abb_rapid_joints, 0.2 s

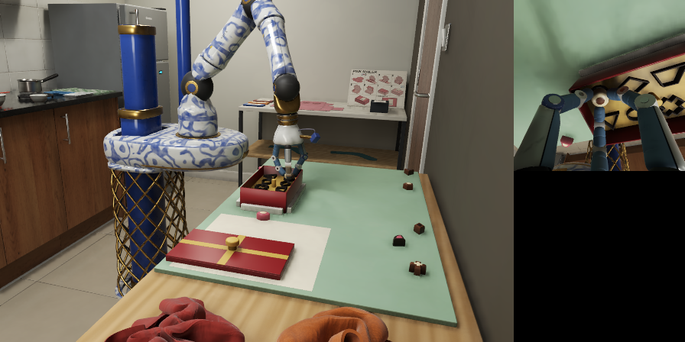R joints -3 34 -37 119 40 38 79, 432 -171 63, 7 4 -100, -76 -64 -8, 25, tips 0 -19 147, 18 11 146, -18 11 146. Torso joints 506. Base. Camera 670 -1344 424, -27 92 -29, 96 28 2
MoveAbsJ [-3.5,33.7,-37.0,118.6,40.4,38.2,78.5], vmax, fine, tool0;
g_MoveTo 25.0;
Set_thumb [0.0,-19.2,146.7];
Set_index [18.1,10.9,146.1];
Set_middle [-18.2,10.7,146.4];
Set_torso [505.6];
Set_base [0.0,0.0,0.0];

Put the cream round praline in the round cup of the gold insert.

g_MoveTo 28.5;
Set_thumb [0.0,-20.9,146.7];
Set_index [19.4,11.5,146.0];
Set_middle [-19.8,11.6,146.4];
Set_base [0.0,0.2,0.0];
